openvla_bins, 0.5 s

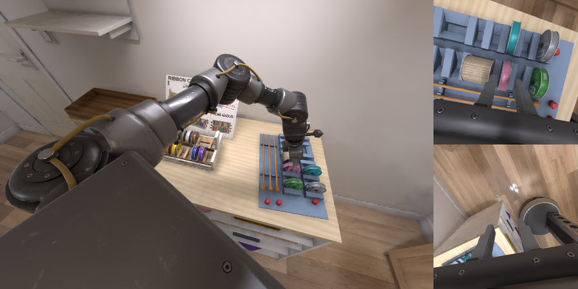R 572 283 276, 0 64 77, -49 67 -56, 40. L 341 66 712, 34 65 68, -18 76 -63, 32. Base. Head 40 50. Camera 707, 0 -64 -77

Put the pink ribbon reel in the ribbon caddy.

128 128 128 128 128 128 93 128 142 145 126 128 128 74 128 128 128 128 128
